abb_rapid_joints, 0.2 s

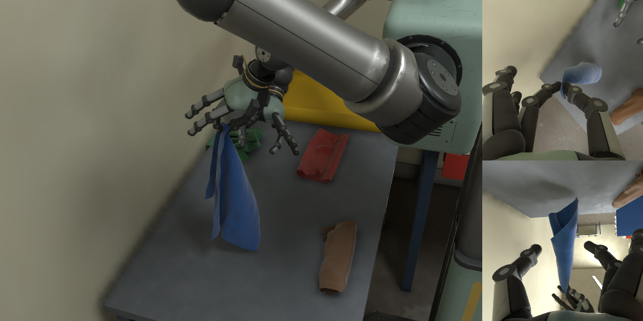R joints 67 60 -104 104 -18 29 -46, 457 -103 191, 1 89 -46, -100 1 -1, 69, tips 0 -44 145, 23 102 129, 0 43 147, -23 102 129. L joints 131 25 -114 143 -69 -12 -121, 451 102 389, 53 -3 -85, -71 -57 -42, 0, tips 0 7 145, 23 -78 145, 0 -8 148, -23 -78 145. Torso joints 872. Base. Camera 60 932 998, 32 -73 -61, -94 -35 -7
T_ROB_R: MoveAbsJ [66.8,60.5,-103.5,103.9,-17.9,29.3,-46.2], vmax, fine, tool0;
T_ROB_R: g_MoveTo 69.4;
T_ROB_R: Set_thumb [0.0,-44.2,144.8];
T_ROB_R: Set_index [23.0,102.0,129.4];
T_ROB_R: Set_middle [0.0,42.9,146.9];
T_ROB_R: Set_ring [-23.0,102.3,129.5];
T_ROB_L: MoveAbsJ [131.3,24.6,-114.3,142.6,-68.8,-11.7,-121.1], vmax, fine, tool0;
T_ROB_L: g_MoveTo 0.0;
T_ROB_L: Set_thumb [0.0,7.0,145.2];
T_ROB_L: Set_index [23.0,-77.6,145.1];
T_ROB_L: Set_middle [0.0,-7.6,148.3];
T_ROB_L: Set_ring [-23.0,-77.7,144.8];
Set_torso [871.8];
Set_base [0.0,0.0,0.0];

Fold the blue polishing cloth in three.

T_ROB_R: MoveAbsJ [66.8,60.6,-103.5,104.0,-17.9,29.2,-46.3], vmax, fine, tool0;
T_ROB_R: g_MoveTo 69.9;
T_ROB_R: Set_thumb [0.0,-44.5,144.8];
T_ROB_R: Set_index [23.0,102.3,129.1];
T_ROB_R: Set_middle [0.0,43.3,146.9];
T_ROB_R: Set_ring [-23.0,102.7,129.2];
T_ROB_L: MoveAbsJ [129.5,23.8,-115.3,142.7,-68.8,-14.2,-120.4], vmax, fine, tool0;
T_ROB_L: g_MoveTo 0.1;
T_ROB_L: Set_thumb [0.0,-13.2,134.1];
T_ROB_L: Set_index [23.0,-77.7,145.0];
T_ROB_L: Set_middle [0.0,25.8,128.6];
T_ROB_L: Set_ring [-23.0,-78.1,144.7];
Set_base [0.1,0.2,0.0];
